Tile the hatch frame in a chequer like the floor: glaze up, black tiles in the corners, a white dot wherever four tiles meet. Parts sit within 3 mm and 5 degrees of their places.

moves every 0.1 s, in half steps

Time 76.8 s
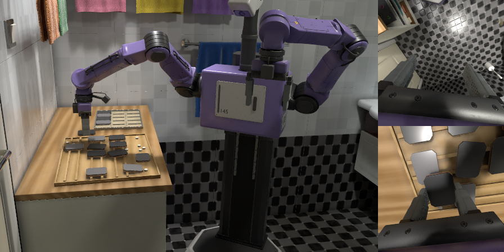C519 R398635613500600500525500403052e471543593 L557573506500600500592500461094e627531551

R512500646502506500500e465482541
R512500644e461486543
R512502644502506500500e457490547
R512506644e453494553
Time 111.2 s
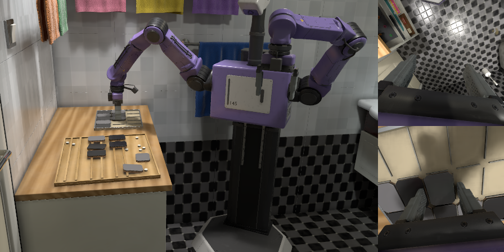C519 R415645695500600500518500402062e465535658 L569573536500600500592500461094e640531581

R502456488500494500500
R502450472500488500500
R501450440500476500500
R499458410500466500500e547480457
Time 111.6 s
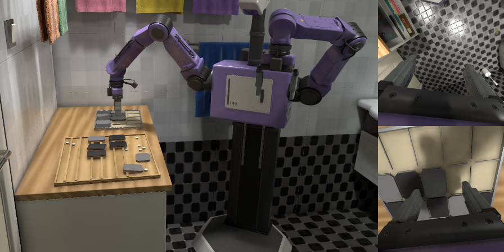C519 R415637690500600500526500404080e470532655 L570573536500600500592500461094e640531581

R500470388500456500500e547486451
R500482376500450500500e543490451
R502492372500448500500e537494457
R500496370500448500500e531496462
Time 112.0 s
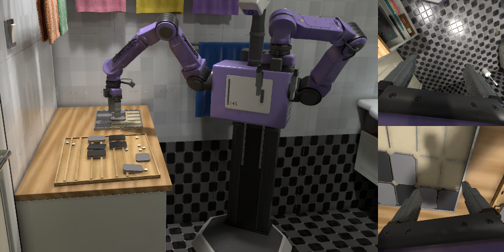C519 R415634671500600501551501414080e478530647 L570573536500600500592500461094e640531581

R500500368498448500500e527500464
R500500368498448500500
R500500368498448500500
R500500370500448500500
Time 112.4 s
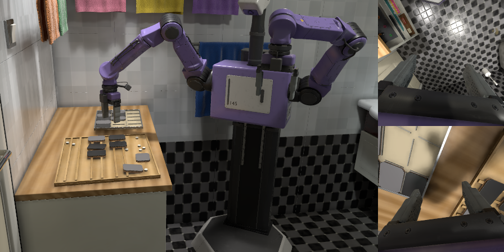C519 R415634650500600500573500432080e482530641 L570573536500600500592500461094e640531581

R500498368500448500500
R502500370498448500500e512514468
R502500370498448500500
R502500370498448500500
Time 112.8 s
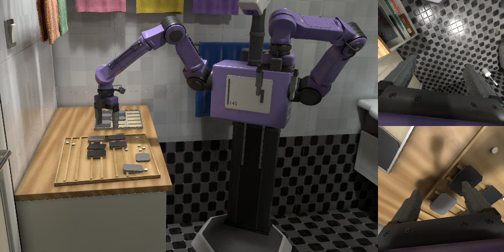C519 R415634629500600500590500456080e484532636 L570573536500600500592500461094e640531581

R500500368498448500500
R500500368500448500500
R500500368500448500500
R500502370500448500500e489536464
